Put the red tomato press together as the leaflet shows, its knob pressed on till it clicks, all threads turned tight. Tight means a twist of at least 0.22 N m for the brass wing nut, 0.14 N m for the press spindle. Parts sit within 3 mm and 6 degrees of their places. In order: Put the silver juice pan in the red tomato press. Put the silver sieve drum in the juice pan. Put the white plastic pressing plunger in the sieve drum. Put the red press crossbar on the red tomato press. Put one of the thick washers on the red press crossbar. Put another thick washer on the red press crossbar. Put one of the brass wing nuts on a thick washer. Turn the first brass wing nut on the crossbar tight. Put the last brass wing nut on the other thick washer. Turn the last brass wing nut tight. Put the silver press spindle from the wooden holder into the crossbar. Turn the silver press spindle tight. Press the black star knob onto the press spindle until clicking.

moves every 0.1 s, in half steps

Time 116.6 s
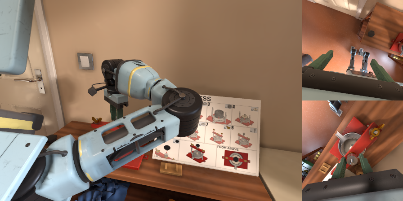C522 R468584391499600499428500569038e521544337 L347538391500600500599500488110e281520376

R500500500501396498500e502506501
R500500500500396500500
R500500500500396500500
R500500500500396500500e500506503
R500500500500396500500
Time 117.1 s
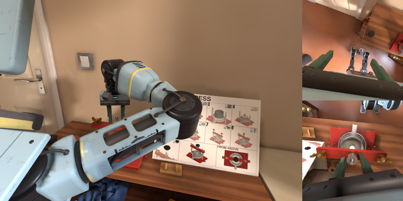C522 R468584391499600500402499479038e521546338 L347538391500600500599500488110e281520376

R500500500500396500500
R500502500500396500500e500506503
R500500500500396500500
R500500500500396500500
R500500500500396500500e502508501
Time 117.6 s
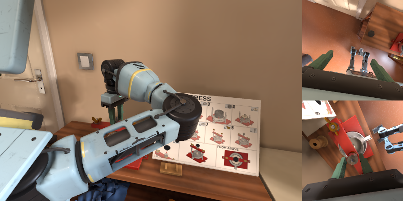C522 R468584391499600499462499408038e521548339 L347538391500600500599500488110e281520376

R500500500500396500500
R500500500500396500500
R500500500500394500500e501502498
R502500501500396500500
R500498500500396500500
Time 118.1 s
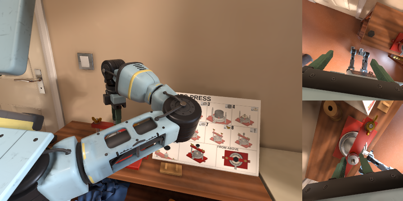C522 R468584391499600499555500416038e521550339 L347538391500600500599500488110e282521376

R500500500500396500500
R500502500500396500500e500506503
R500500500500400500500
R500500500500414500500
R500500500500432500500
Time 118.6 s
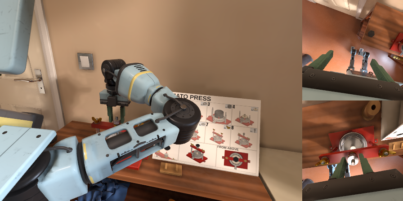C522 R468584391499600499600501493038e521552340 L347538391500600500599500488110e281520376

R500500500500462500500
hold
R500500500500498500500
R500500500500500500482
hold
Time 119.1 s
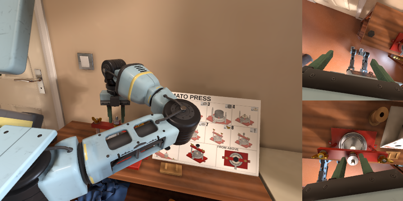C522 R468584391499600499599501510033e521553341 L347538391500600500599500488110e281520376

hold
hold
R498500499500504500500
R498500499500526500500e501492496
R498500499500552500500
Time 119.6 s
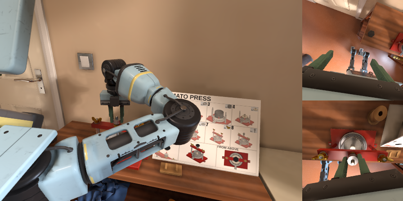C522 R469584391499600499600501502029e521552340 L347538391500600500599500488110e281520376

R498500499500578500500
R497500500500596500500
R497500500500604500500e501492496
R497500500500606500500
R497500500500604500500
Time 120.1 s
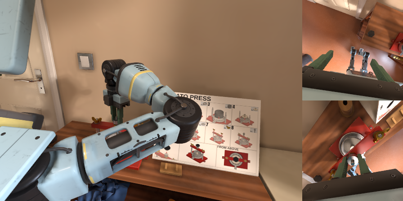C522 R469584391499600499567500426029e521550339 L347538391500600500599500488110e281520376

R497500500500604500500e501492496
R496500502500604500500
R496500502500606500500
R496500502500606500500e500490497
R496500502500606500500
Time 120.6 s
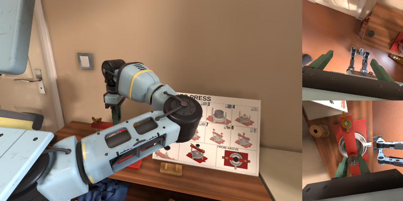C522 R469584391500600499477499403029e521549339 L347538391500600500599500488110e281520376

R496500502500606500500
R495500503502606501500e498492499
R496500505502604501500
R496500505502604501500e498486496
R496500505502606501500
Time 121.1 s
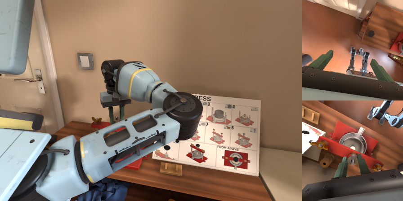C522 R469585390500600499407499464029e521546338 L347538390500600500599500488110e281520376

R496500505502606501500
R498500506502606501500
R498500506502606501500e498492499
R499500504502606501500
R499500504502604501500
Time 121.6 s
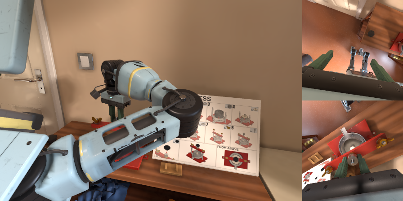C522 R468585391499600499418500557029e521544337 L347538390500600500599500488110e281520376

R499500504500606500500e498488496
R499500504500606500500
R499500504500606500500
R500500503500602500500
R500500503500588500500e498488496
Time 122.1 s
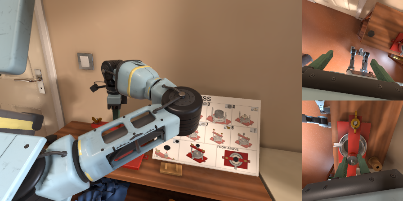C522 R468585391499600499500501600029e521543336 L347538391500600500599500488110e281520376

R500500503500570500500
R500500503500538500500
hold
R502500501500502500500
hold
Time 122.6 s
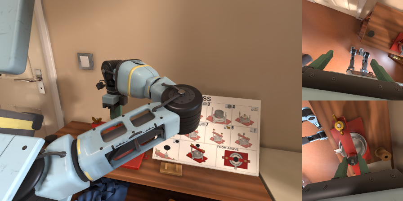C522 R468585391499600499532501595029e521541336 L347538391500600500599500488110e281520376

R502500501500500500510
R500500503500500500509
hold
hold
R500500497500496500500
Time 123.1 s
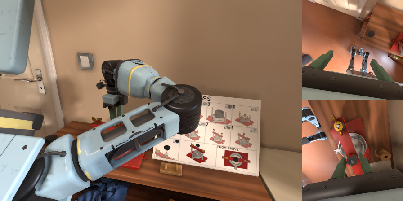C522 R468585391499600499532501595038e521541336 L347538391500600500599500488110e281520376

R501500498500474500500
R500500500500448500500
R500500500500422500500
R500500500501404498500e502506501
R500500500500398500500
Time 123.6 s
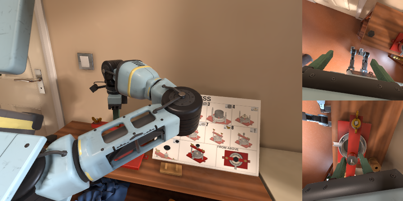C522 R468585391499600500478500597038e521543337 L347538391500600500599500488110e281520376

R500500500500396500500
R500502500500396500500e502506501
R500500500500396500500
R500500500500398500500
R500500500500396500500
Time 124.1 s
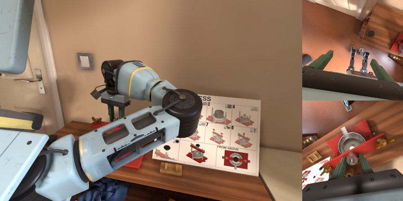C522 R468585391499600499407500537038e521545338 L347538391500600500599500488110e281520376

R500500500500396500500e501502498
R500500500502396501500
R500500500500396500500
R500500500500396500500
R499500502500396500500e500504503
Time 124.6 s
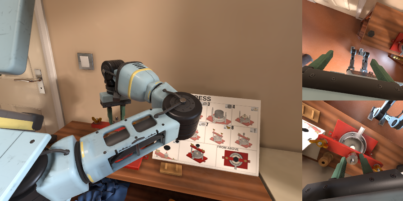C522 R468585391499600499417499444038e521547338 L347538391500600500599500488110e281520376

R500500500500396500500
R500500500500396500500
R500502500500396500500
R500500500500396500500e502508501
R500500500500396500500
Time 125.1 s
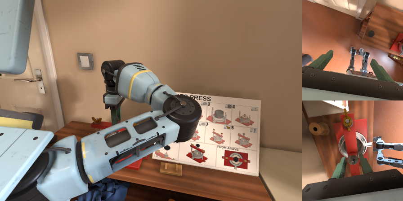C522 R468585391499600499500499400038e521549339 L347538391500600500599500488110e281520376

R500500500500396500500e501502498
R500500500500396500500
R500500500500396500500
R500500500500396500500
R500500500500396500500e500506503
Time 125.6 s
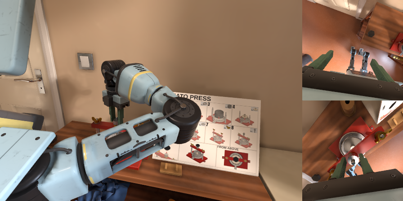C522 R468585391499600499582500443038e521551340 L347538391500600500599500488110e282521376

R500500500500398500500
R500500500500414500500
R500502500500432500500
R500500500500462500500e501500498
hold
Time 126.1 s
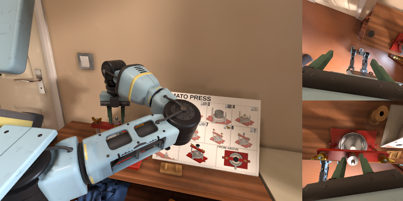C522 R468585391499600499600501510038e521553340 L347538391500600500599500488110e281520376

hold
R500500500500500500462
hold
hold
hold
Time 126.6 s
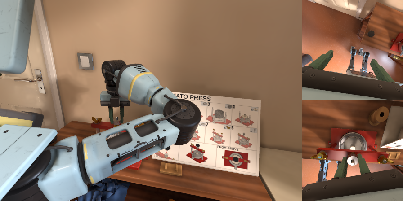C522 R469585391499600499599501510029e521552340 L347538391500600500599500488110e281520376

R498500499500504500500
R498500499500526500500
R498500499500552500500
R497500500500578500500e501492496
R497500500500596500500
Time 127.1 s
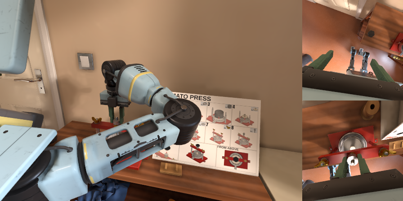C522 R469585391499600499597500475029e521552340 L347538391500600500599500488110e281520376

R497500500500604500500
R497500500500606500500e501490496
R497500500500606500500
R497500500500606500500
R496500502500604500500
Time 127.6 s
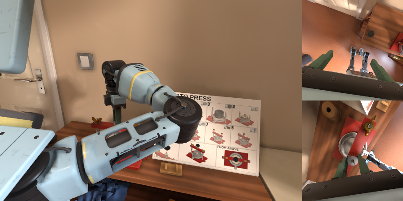C522 R469585391500600500535500406029e522550339 L347538391500600500599500488110e281520376

R496500502500606500500e498490499
R496500502500606500500
R496500502500606500500
R496500502502604501500e498488496
R495500503502606501500
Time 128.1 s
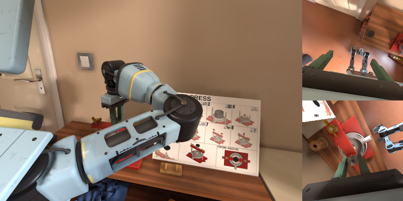C522 R469585391500600499442499418029e521548338 L347538391500600500599500488110e281520376

R496500505502606501500
R496500505502604501500
R496500505502606501500e500492497
R496500505502608501500
R498500506502606501500
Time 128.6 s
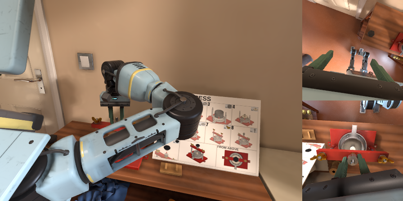C522 R469585390500600499400500502029e521546338 L347538390500600500599500488110e281520376

R499500504502606501500e498488496
R499500504502606501500
R499500504500604500500
R499500504500606500500
R499500504500608500500e498486496
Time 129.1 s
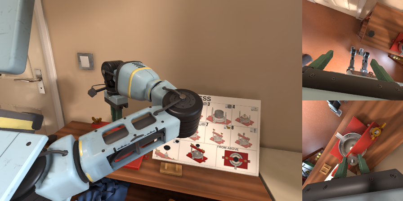C522 R468585391499600499445500584029e521544337 L347538391500600500599500488110e281520376

R499500504500606500500
R500500503500604500500
R500500503500592500500
R500500503500572500500
R500500503501542498500
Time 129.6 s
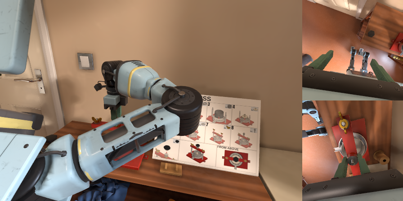C522 R468585391499600499525501597030e521542336 L347538391500600500599500488110e281520376

hold
hold
hold
R499500502502502501513
hold
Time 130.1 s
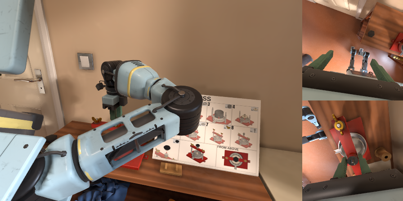C522 R468585391500600500531500595040e521542336 L347538391500600500599500488110e281520376

hold
hold
R500488500
R501468498e493480499
R494450500500486500500
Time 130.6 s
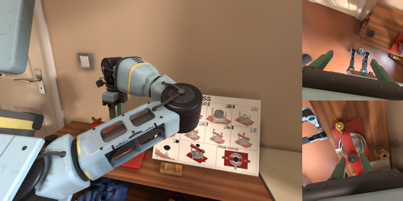C522 R468581391499600500531500595042e520540336 L347538391500600500599500488110e281520376

R482442503500462500500
R464450508500440500506
R445472511498422499500
R434494511498414499500
R431504512500414500500e466488545
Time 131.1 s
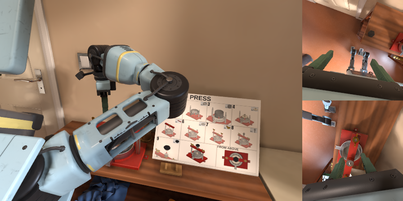C522 R455573394500600499467501594048e514535345 L347538391500600500599500488110e281520376

R433508513502414501505
R433510513502414501500
R433512513500414500500
R433514513500412500500
R433516513500412500500e458506545
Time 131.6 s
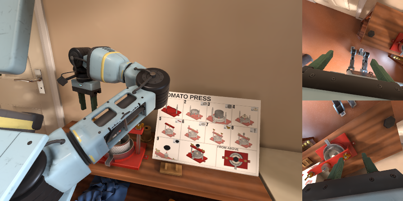C522 R437576397500600499408500540053e503536358 L347538391500600500599500488110e281520376

R436516513500414500500e456508544
R434516511500414500505e455510543
R433518513502414501500e452514543
R433520513502414501500e450518542
R434520511500412500500e451516537
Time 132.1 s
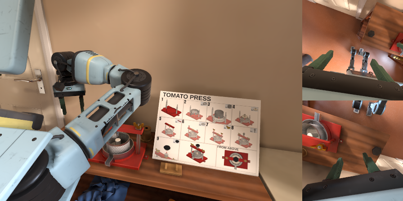C522 R419580400500600500408499461058e490539370 L347538391500600500599500488110e281520376

R436522513500412500504
R437522511502414501500
R437526511502414501500
R438528513500414500500
R438532513500412500506
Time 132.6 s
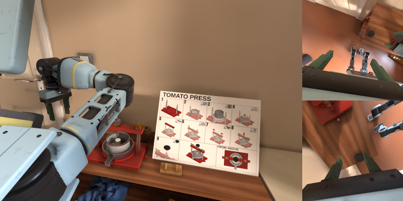C522 R402587404500600499466499406068e475545379 L347538391500600500599500488110e281520376

R440534511502414501500
R444538509502414501504e452524519
R447542509500412500500e456522514
R452548509500412500500
R458554508502414501500
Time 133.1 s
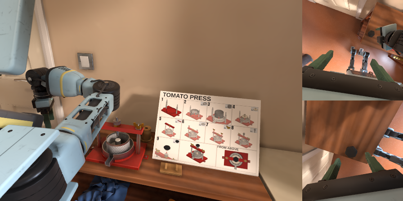C522 R388599406499600499545500411072e462552384 L347538391500600500599500488110e281521376

R468554506502418501500
R476552503500424500500
R487544502500442500500
R494534500500464500500
R499520502502480501500
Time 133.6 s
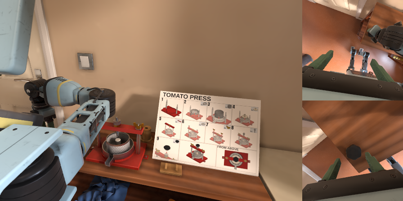C522 R383611407499600499584500446072e457560386 L347538391500600500599500488110e281520376

hold
hold
hold
R504512498
R508526499
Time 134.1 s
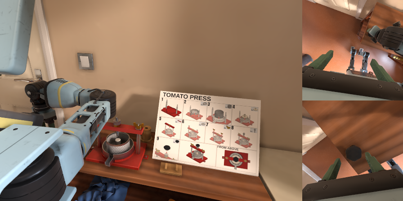C522 R384613407499600500585501448072e458561386 L347538391500600500599500488110e281520376

R508538499500500497500
R504540498
R498532499
R500522500
R500512500
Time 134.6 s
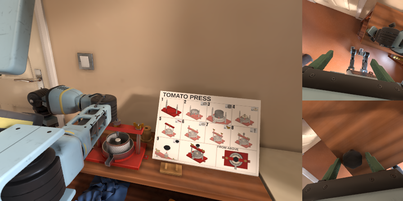C522 R385621407500600500585500448072e458566386 L347538391500600500599500488110e281521376

hold
hold
R500500500500500500460
R500500500500500500460
R500500500500500500460
R500500500500500500460
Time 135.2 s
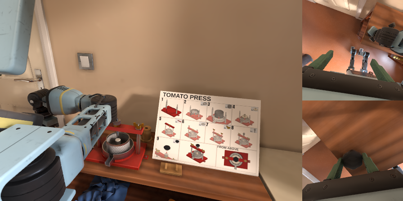C522 R385621407500600500585500448054e458566386 L347538391500600500599500488110e281520376

R500496500500500500490
R500478500500500500490
R501454498500500500490
R510426498500494500500
R521406497500488500500
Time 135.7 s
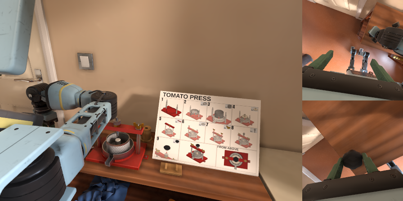C522 R385612407500600500586500449054e459561385 L347538391500600500599500488110e281521376

R539404492500486500500
R555412489500486500500
R571420488500486500500e564452479
R581430486498486499500e573440468
R587438483498484499500e578448462
